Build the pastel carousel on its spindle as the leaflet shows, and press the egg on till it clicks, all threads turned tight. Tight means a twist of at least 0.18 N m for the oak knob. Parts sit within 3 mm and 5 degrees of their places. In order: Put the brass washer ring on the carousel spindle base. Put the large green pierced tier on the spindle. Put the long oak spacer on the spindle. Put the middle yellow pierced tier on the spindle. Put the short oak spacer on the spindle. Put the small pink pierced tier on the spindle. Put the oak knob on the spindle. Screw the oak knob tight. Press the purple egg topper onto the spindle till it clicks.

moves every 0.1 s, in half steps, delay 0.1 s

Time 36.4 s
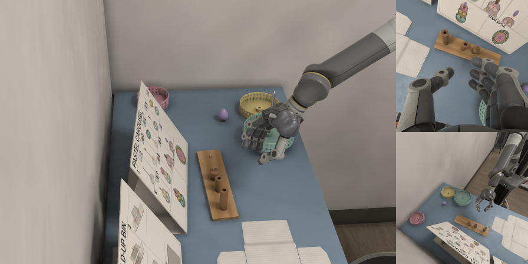C537 R543768578443581489465488593035t500469676i530528678m500528678r470529678e664655589

R436510418480506520500
R439518426483506518500
R447530440486504515500
R460536460491502512500
R476536481
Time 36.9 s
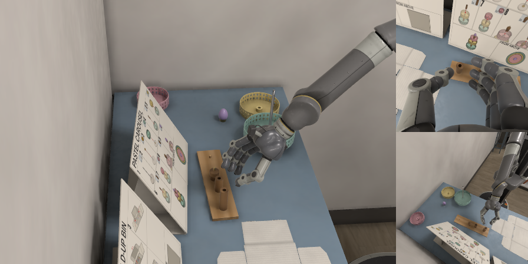C537 R529774563433572482469495595035t500469676i530528678m500528678r470529678e650660591

R488528494
R496514501
hold
hold
hold
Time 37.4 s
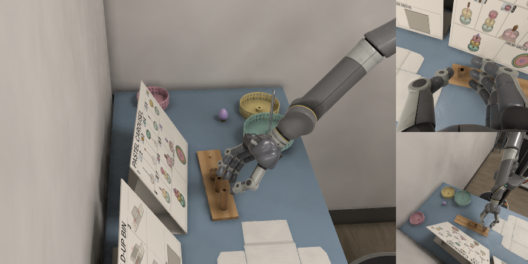C537 R527777562433572482469495595035t500469676i530528678m500528678r470529678e646662591

R494512499
R490524497
R486534495
R485534494
R488530497500502503500
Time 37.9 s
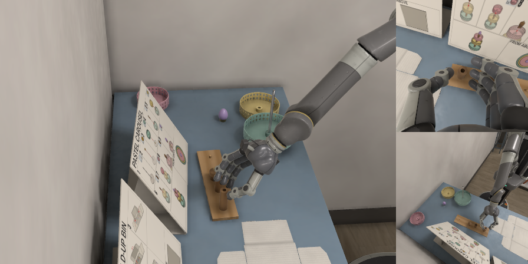C537 R524784561433572482469495595035t500469676i530528678m500528678r470529678e640666592

R493524498
R498514497500500500500
hold
hold
Rt500505500i500496500m500496500r500495500
Rt500511500i500489500m500489500r500488500
